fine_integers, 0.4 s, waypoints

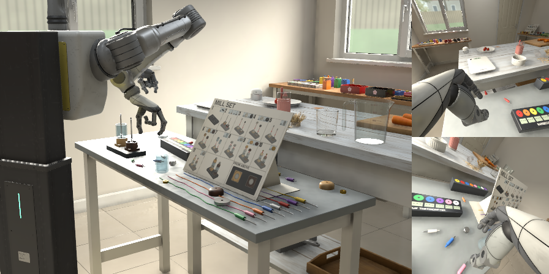R 359 -162 139, -1 0 -100, 17 -99 -1, 61, tips 12 12 134, 25 90 135, 7 90 135, -11 43 71. L 746 55 242, -25 -43 -87, -87 49 1, 16, tips 15 -28 134, 16 -74 136, 6 -47 80, -11 -43 71. Base. Camera -1281 -1116 529, 89 39 -22, 40 -92 0
35874,-16237,13914,-31249,-2627,154,6139,1227,1216,13413,2536,8985,13507,682,8964,13504,-1059,4335,7143,74627,5525,24170,13527,-22974,3551,1551,1491,-2841,13417,1617,-7371,13594,647,-4652,7960,-1074,-4315,7095,0,0,0

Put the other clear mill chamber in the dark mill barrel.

28225,-24290,9806,-31050,4356,364,6125,1214,1190,13411,2532,8981,13510,678,9013,13505,-1061,4354,7146,74628,5467,24154,13526,-22973,3549,1504,1500,-2809,13418,1598,-7326,13585,632,-4673,7964,-1076,-4315,7104,3,8,3
